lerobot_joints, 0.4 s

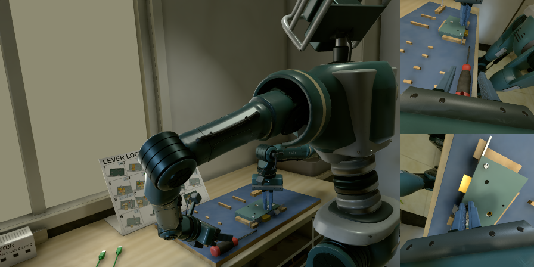R joints 39 21 -77 111 -137 98 135, 303 -28 55, 0 -1 -100, 81 59 0, 7. L joints 30 81 -83 104 -25 46 -129, 258 255 77, 0 -87 -49, -100 0 0, 50. Torso joints 487. Base. Camera -350 806 550, 76 -62 -19, -64 -77 -7
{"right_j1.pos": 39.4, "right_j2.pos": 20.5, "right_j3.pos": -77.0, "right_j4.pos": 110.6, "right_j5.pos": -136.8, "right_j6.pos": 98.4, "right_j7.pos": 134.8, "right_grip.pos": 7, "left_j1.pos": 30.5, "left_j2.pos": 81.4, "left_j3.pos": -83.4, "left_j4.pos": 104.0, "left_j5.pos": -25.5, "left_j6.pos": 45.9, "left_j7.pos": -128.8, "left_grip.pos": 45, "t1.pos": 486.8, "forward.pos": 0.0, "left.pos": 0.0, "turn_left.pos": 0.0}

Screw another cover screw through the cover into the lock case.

{"right_j1.pos": 33.9, "right_j2.pos": 19.0, "right_j3.pos": -71.1, "right_j4.pos": 110.4, "right_j5.pos": -141.2, "right_j6.pos": 101.9, "right_j7.pos": 157.0, "right_grip.pos": 0, "left_j1.pos": 30.5, "left_j2.pos": 81.4, "left_j3.pos": -83.4, "left_j4.pos": 103.9, "left_j5.pos": -25.5, "left_j6.pos": 46.0, "left_j7.pos": -128.8, "left_grip.pos": 45, "t1.pos": 486.8, "forward.pos": -0.2, "left.pos": 0.2, "turn_left.pos": 0.0}
